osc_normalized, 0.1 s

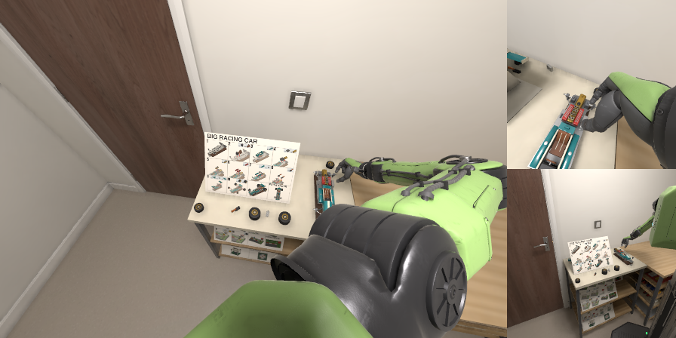R 269 -659 128, 23 22 -95, 69 -73 0, 24, tips 15 19 124, 15 73 126, 7 44 74, -10 40 66. Base. Head -38 52. Camera 109 -47 819, 49 -38 -79, -61 -79 0

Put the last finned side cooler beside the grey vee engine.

[-0.001, -0.001, 0.002, 0.000, 0.001, 0.008, 0.49, -0.001, -0.006, 0.000, 0.001, 0.013, 0.000, 0.000, 0.000, 0.000, 0.000, 0.000, 0.000, 0.000, 0.000, 0.000, 0.000, 0.000]
